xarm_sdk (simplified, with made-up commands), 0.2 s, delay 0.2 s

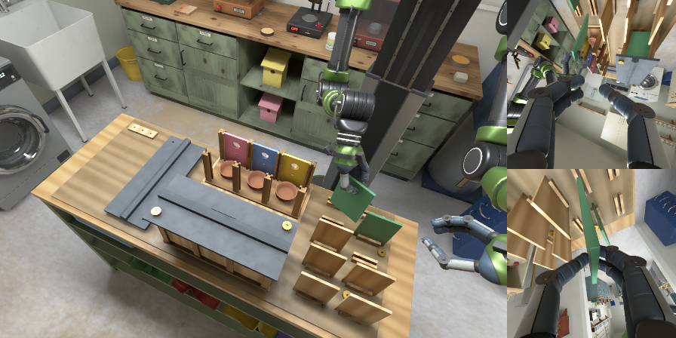R 500 61 286, -1 50 -87, -98 18 12, 3, tips 0 -10 145, 12 10 147, -12 10 146. L 635 236 423, -30 -76 -58, 95 -18 -25, 21, tips 0 20 146, 12 -18 146, -12 -19 146. Base. Camera 1060 54 936, -53 -33 -78, -56 82 4
right.set_servo_cartesian([500.5, 61.4, 286.1, 172.2, 29.2, -104.1])
right.set_gripper_position(18)
right.move_thumb(0.0, -10.0, 144.9)
right.move_index(11.5, 9.7, 146.5)
right.move_middle(-11.5, 9.8, 146.3)
left.set_servo_cartesian([634.8, 235.5, 423.3, -156.7, 50.9, 97.7])
left.set_gripper_position(143)
left.move_thumb(0.0, 19.8, 145.6)
left.move_index(11.5, -18.3, 146.4)
left.move_middle(-11.5, -18.7, 146.5)
base.move(0.0, 0.0, 0.0)

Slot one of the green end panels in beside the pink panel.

right.set_servo_cartesian([502.4, -47.8, 331.3, 172.6, 28.4, -119.1])
right.set_gripper_position(0)
right.move_thumb(0.0, 3.2, 138.5)
right.move_index(11.5, -1.7, 142.1)
right.move_middle(-11.5, -2.0, 141.4)
left.set_gripper_position(144)
left.move_thumb(0.0, 19.7, 145.6)
left.move_index(11.5, -18.7, 146.5)
left.move_middle(-11.5, -18.5, 146.6)
base.move(0.0, 0.1, 0.0)
